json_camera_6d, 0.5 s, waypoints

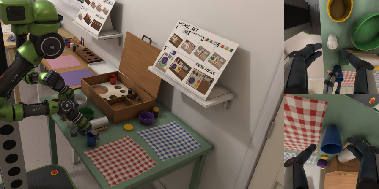R -273 218 1511, 21 61 76, -85 -27 45, 80, tips 0 -49 145, 12 48 146, -12 48 147. L -423 110 1619, -1 92 39, 84 -20 50, 48, tips 0 33 146, 12 -32 146, -12 -32 147. Base. Camera 1027, 9 -86 -49
{"right": {"position": [-0.273, 0.218, 1.511], "rotation": [-0.482, 0.743, -0.464, -0.852, -0.272, 0.448], "gripper": 0.080, "thumb": [0.000, -0.049, 0.145], "index": [0.012, 0.048, 0.146], "middle": [-0.012, 0.048, 0.147]}, "left": {"position": [-0.423, 0.110, 1.619], "rotation": [-0.541, -0.338, 0.770, 0.841, -0.202, 0.502], "gripper": 0.048, "thumb": [0.000, 0.033, 0.146], "index": [0.012, -0.032, 0.146], "middle": [-0.012, -0.032, 0.147]}, "base": [0.000, 0.000, 0.000]}

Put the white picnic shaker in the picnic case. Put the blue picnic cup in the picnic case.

{"right": {"position": [-0.273, 0.218, 1.511], "rotation": [-0.482, 0.743, -0.464, -0.851, -0.273, 0.448], "gripper": 0.080, "thumb": [0.000, -0.049, 0.145], "index": [0.012, 0.048, 0.146], "middle": [-0.012, 0.048, 0.146]}, "left": {"position": [-0.425, 0.136, 1.640], "rotation": [-0.534, -0.339, 0.775, 0.845, -0.199, 0.496], "gripper": 0.048, "thumb": [0.000, 0.033, 0.146], "index": [0.012, -0.032, 0.146], "middle": [-0.012, -0.032, 0.147]}, "base": [0.000, 0.000, 0.000]}
